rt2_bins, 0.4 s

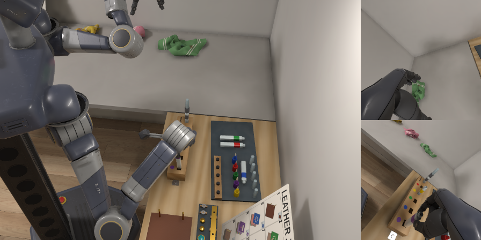R 386 -239 134, 0 0 -100, 52 86 0, 5, tips 15 33 124, 16 62 126, 6 44 65, -10 42 59, -22 41 54. L 477 262 382, 0 0 -100, -100 0 0, 96, tips 15 12 123, 21 -106 124, 4 -106 125, -13 -107 122, -28 -104 102. Base. Camera 97 -908 1041, 28 63 -72, 91 -40 0

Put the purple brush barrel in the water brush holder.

0 130 126 125 138 133 126 255 128 128 128 128 128 128 128 128 128 128 128 128 128 128 128 128 128 128 128 128 128 0 128 128 128 128 128 128 128 128 128 128 128 128 128 128 128 128 128 128
